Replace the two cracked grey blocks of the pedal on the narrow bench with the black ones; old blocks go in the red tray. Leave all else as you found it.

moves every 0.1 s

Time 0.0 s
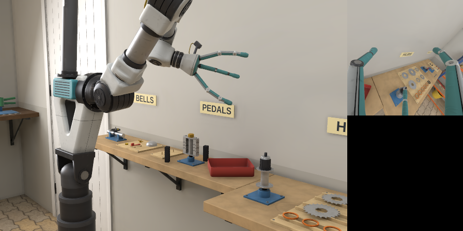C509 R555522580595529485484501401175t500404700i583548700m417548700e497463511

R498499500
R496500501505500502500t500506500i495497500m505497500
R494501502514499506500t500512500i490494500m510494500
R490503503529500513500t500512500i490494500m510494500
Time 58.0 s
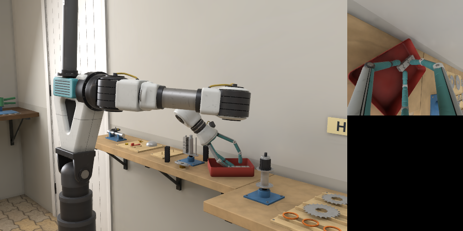C509 R561611616568573501538466414032t500477699i520511699m481511699e543537534

R492461502501503500500
R482454503503507500500i502501500
R465453508507513500500
R449457512511520500500e508479548
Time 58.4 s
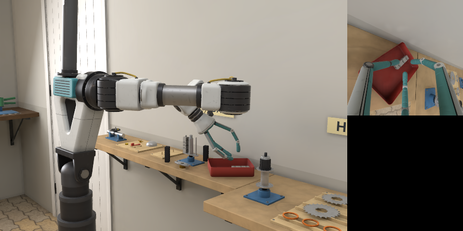C509 R557598616568573499533469411038t500475699i522513699m478513699e544532537

R436462518514527499500e508464573
R431465524516531497500e502445591
R431469531518535496500
R432474538519537494500e477436607
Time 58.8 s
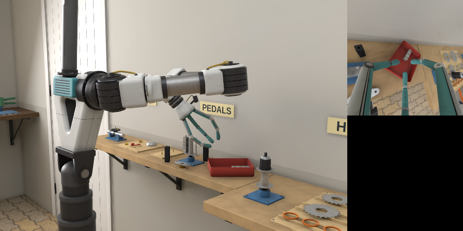C509 R536586622568573491503486401038t500475699i522513699m478513699e545518564

R435481545520539493500e464441606
R439487551521540492500e449441602
R445494558521541490500e439447595
R452501563521540489500e430453587
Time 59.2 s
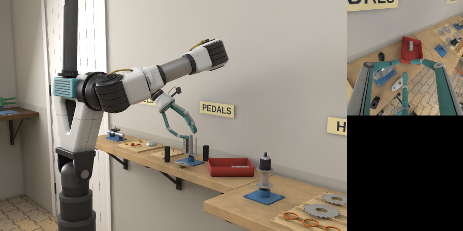C509 R516581637567571478460509409038t500475699i522513699m478513699e530499599

R463511566520537488500e427465578
R476519563519532488500e436484565
R494525543514523490500e462502542
R509528520509514494500e488513520
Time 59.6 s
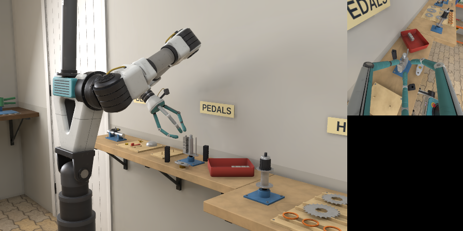C509 R506586656566568466433533434038t500475699i522513699m478513699e509491622

R516524502
R515518494t500502500i498499500m502499500
R508509495t500504500i496498500m504498500
Rt500504500i496498500m504498500
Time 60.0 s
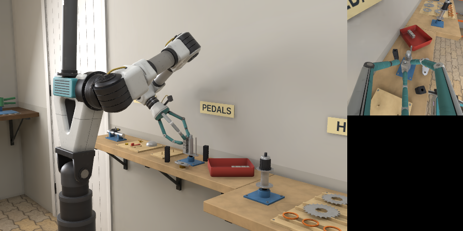C509 R511593657565567465430536439036t500476699i521512699m479512699e510494623

Rt500504500i496498500m504498500
Rt500504500i496498500m504498500
Rt500504500i496498500m504498500
Rt500504500i496497500m504497500
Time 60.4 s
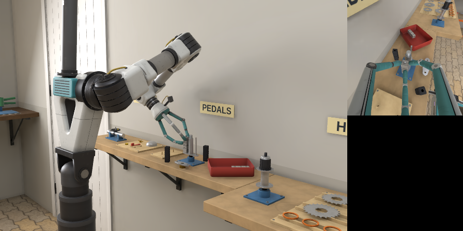C509 R512594656565568466430536439024t500481699i516509700m484510700e510495623

R499499500t500499500i500499500m499500500
Rt500503499i495497498m505497498
Rt500508497i490494496m511494496
Rm510494497
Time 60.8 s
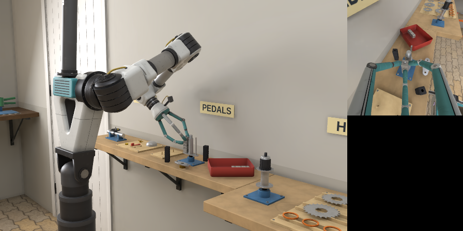C509 R512594656565568466430536439023t500482699i515509699m485509699e510495623

Ri491495497m509494497
hold
Ri490495497m508493497
hold
Ri490494496
Rt500507498m509493497
R499495500
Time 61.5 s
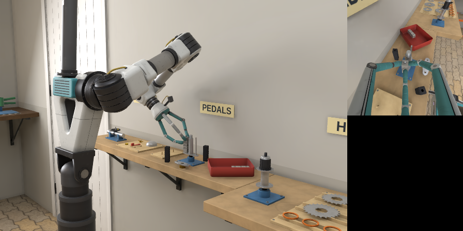C509 R512594656565568466430536439020t500483698i514508699m486509699e510495623

R499489500t500506499m508493497
R499478500
R499466500i491495497
R499457500
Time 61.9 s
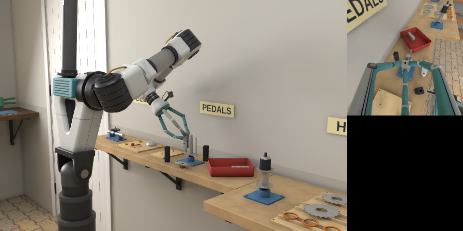C509 R512588656565568466430536439020t500483699i513509699m486508699e510492621

R499452499
R499456499t500507498i491493496e495474485
R499464499e492475488
R499476500500500499500e492482493
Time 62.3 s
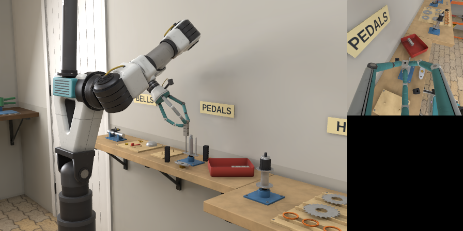C509 R512575656565568466430536439020t500483699i514509699m486508699e509483616

Re495490497
Rt500506498i493493497m502500500
R498498500t500504499i495494498m500501501
Ri495493498
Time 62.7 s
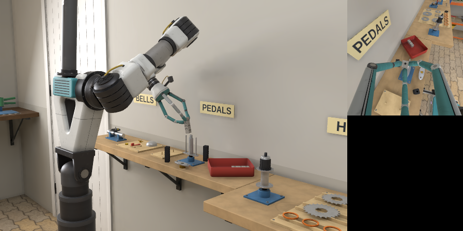C509 R512572656565568466430537439018t500484699i513509699m488506699e508480615

hold
R499498499501500500500i495492497
R503496494507498501500
R509493488515495502500
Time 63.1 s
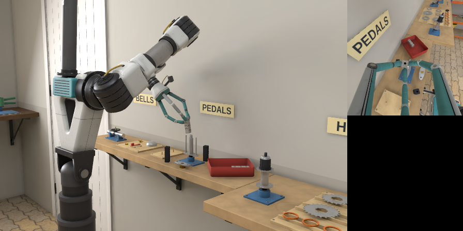C509 R512571656565569469430538439018t500483699i514508699m488506699e508480614

R518489477526491504500e531474426
R525487469534489507500e542475394
R528489465537488511500t500506498i494492497m501501499
R527492466534489514500t500507498i493491497m502500499
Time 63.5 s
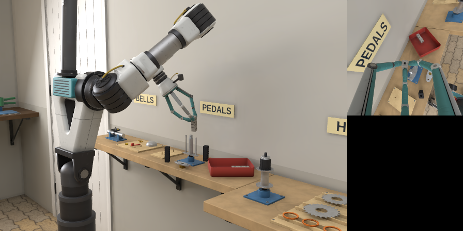C509 R520569649560580503433553448018t500483699i514508699m489506698e520472586

R527496469530490516500t500506498i494491497m501501500
R527499471526492518500t500507498i493491497m501500500
R528503472523492522500i491490496m502499500
R529506471520492526500t500505498i494493497m498501500
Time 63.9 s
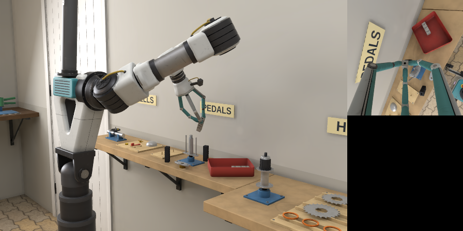C509 R528569642544585530428553456017t500484699i515508699m489506698e534487543

R532510471517492530500
R539518467514492537500i493493497
R547528463510491543500t500503499i494496498m502499499
R552539462501491545500i495496498e493549468
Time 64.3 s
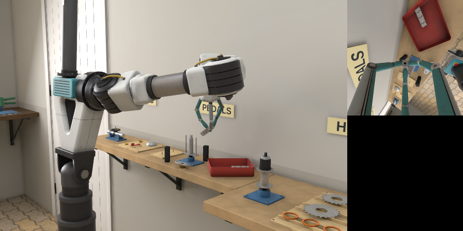C509 R539576631499589546414523454018t500483699i514509699m488507698e533515512

R552547464492491542500m502499500e507520506
R544553471485491534500i496495498m499500500e520507535
R534557478483492527500i495494498m500499500e525508549
R521556486486494518500t500505499i494494497m503498499e521512543
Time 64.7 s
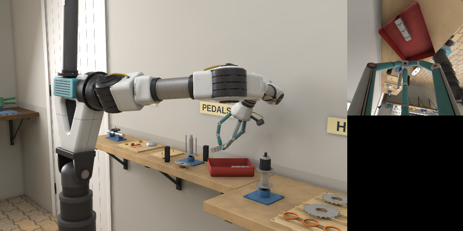C509 R550592622463587533417485446018t500483699i514509699m488506698e537521518

R511551492t500504499i495494498m502499500e514518529
R503540496t500503500i496495499m499501501e507518513
R500527498499499500500i497496499e502515504
R498514499t500501500i499499500m500500499e502510503
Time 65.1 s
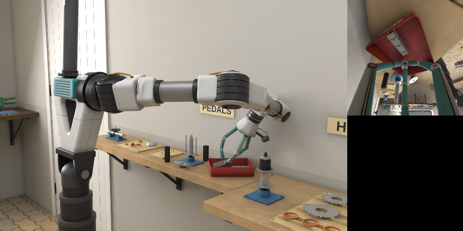C509 R553607619455585525421474445019t500483699i514509699m488507698e540526525

Rt500500499i500500499
R498501500t500499499i501501499m500500499
Rt500498499i501501499m498501500
Rt500497500i502501500m497501501
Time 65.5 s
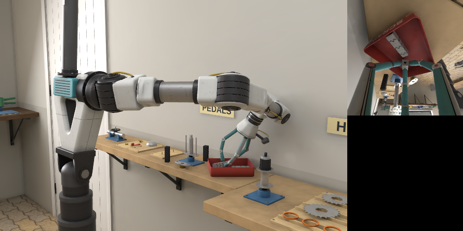C509 R553608619455586525421474445022t500481698i516510699m488507697e541527525

Ri502501500m497502500
Rt500498501i503501501m495503501
Rt500498501m495503502
Rm496503502
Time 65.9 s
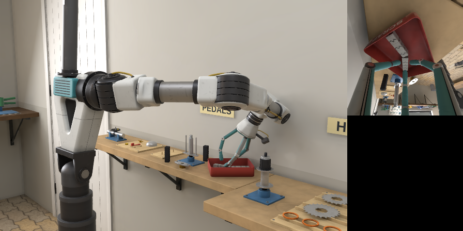C509 R553608619455586525421474445031t500478699i519511700m482510699e541527525

hold
Rm499501500
hold
Rm499500500
hold
R499494500
R499483501
R497470502500501500500t500495500i505503500m496503500
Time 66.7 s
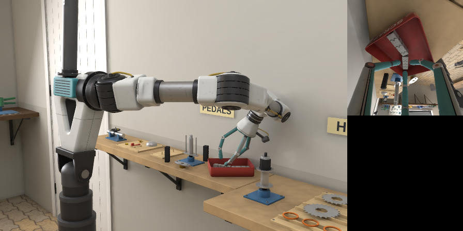C509 R553607619455586525421474445032t500478699i519511700m481511700e540527525

R492457504499504501500
R483450508496509504500
R470448516493516508500
R456451524490523513500
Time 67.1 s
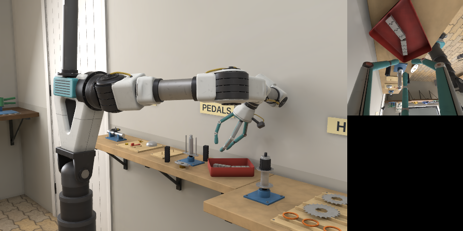C509 R549592621454585526417470453042t500473699i524514700m477514700e540523523

R445460530487528516500e499487504
R437470533485532519500
R434483535483534521500
R432497536482534522500
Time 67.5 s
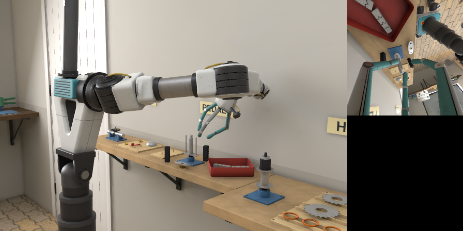C509 R527581633447579530416447493042t500473699i524514700m477514700e540520525

R433513536482533522500
R438526533483530520500e506505516
R446533529486525517500e507506517
R456533523490518513500
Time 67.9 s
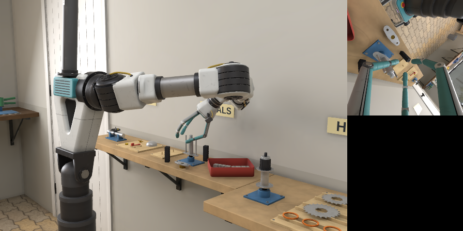C509 R509587643442574533430433526042t500473699i524514700m477514700e542520531

R468527516
R480519510
R489509506499501501500
hold
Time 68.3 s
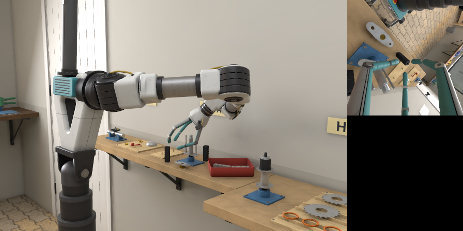C509 R501595647439572534438430536042t500473699i524514700m477514700e543522535

R497500501
hold
hold
hold
R495505502
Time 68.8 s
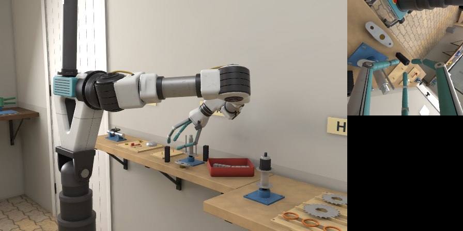C509 R501595647439572534438430536042t500473699i524514700m477514700e543522536

R491511505
R485518508
R482520510
R484517509
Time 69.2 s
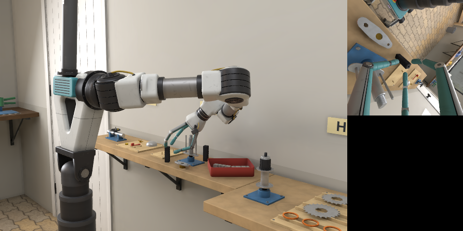C509 R497600649439572534438430536042t500473699i524514700m477514700e544523539

R487513506
R492507503
hold
hold
